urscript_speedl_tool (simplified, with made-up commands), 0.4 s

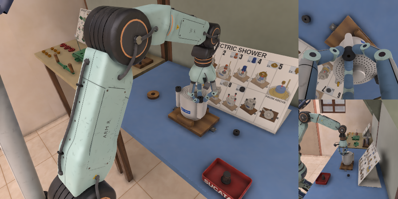R 150 487 628, 0 100 0, -84 0 54, 19, tips 0 -17 145, 17 7 146, -15 10 146. Camera 658, -6 60 80, 99 11 0

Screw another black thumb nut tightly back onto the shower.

speedl(in_tool([-0.001, -0.001, 0.001, 0.00, -0.01, 2.04]), a=5)
rq_move(247)
set_thumb([0.000, 0.000, 0.000])
set_index([0.000, 0.000, 0.000])
set_middle([0.000, 0.000, 0.000])
